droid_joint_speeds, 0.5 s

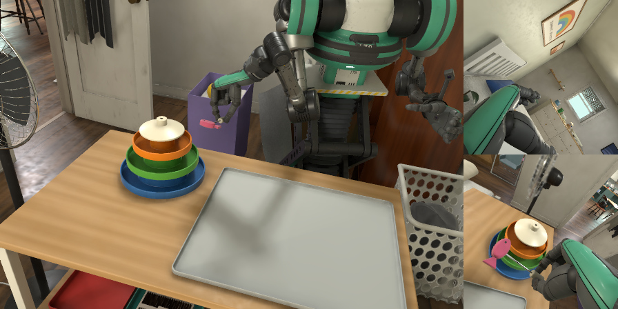R joints 29 -12 22 125 109 115 -126, 353 -424 202, 11 -9 -99, -46 -89 3, 1, tips 15 35 124, 16 58 125, 6 45 63, -10 42 56, -22 42 51. L joints -25 14 -7 137 70 -10 34, 411 87 259, 46 -87 17, -88 -47 -4, 96, tips 15 12 123, 21 -106 124, 4 -106 125, -13 -107 122, -28 -104 102. Torso joints 272. Base. Camera 1243 -466 655, -84 7 -54, 4 100 7

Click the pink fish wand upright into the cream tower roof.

[-0.36, 0.23, 0.02, 0.33, 0.47, -0.24, 0.55, 1.00, 0.000, 0.000, 0.000, 0.000, 0.000, 0.000, 0.000, 0.000, 0.000, 0.000, 0.000, 0.000, 0.000, 0.000, 0.000, 0.00, 0.02, 0.00, -0.01, 0.01, 0.02, -0.01, 0.00, 0.000, 0.000, 0.000, 0.000, 0.000, 0.000, 0.000, 0.000, 0.000, 0.000, 0.000, 0.000, 0.000, 0.000, 0.000, 0.002, 0.000, 0.000, 0.000]
